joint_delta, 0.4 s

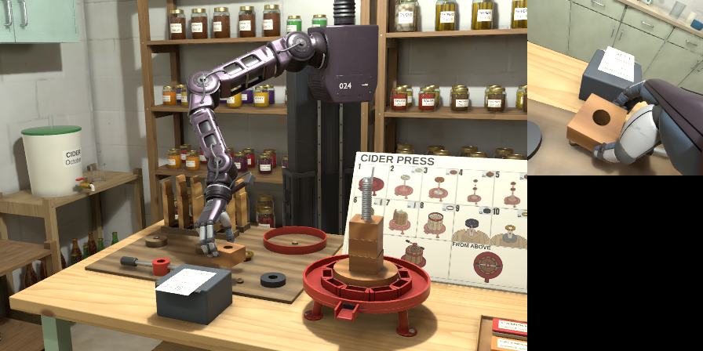R joints 27 73 -67 81 18 -27 117, 447 -485 85, 28 21 -94, 61 -79 0, 50, tips 13 9 105, 19 72 105, 5 72 105, -9 35 47, -18 35 43. Torso joints 809. Base. Camera 1653 -746 526, -94 28 -22, 29 96 -2

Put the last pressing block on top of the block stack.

R667497471610641346352485t503538488i499479497m499478495r500500500l500500500 T501 B500500500
